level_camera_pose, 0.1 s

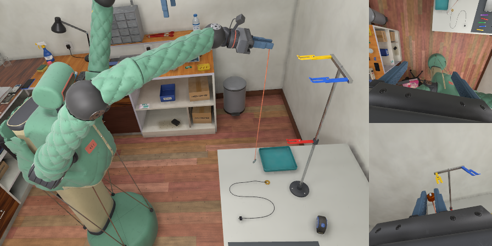R 256 486 895, 97 24 -5, -5 0 -100, 19. L -110 398 1123, 0 100 0, -20 0 -98, 110. Camera 2033, -8 69 72, 99 12 0
R564622474597524495495500400019 L473599531500600500480500402110

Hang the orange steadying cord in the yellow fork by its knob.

R567622472597524495495500400000
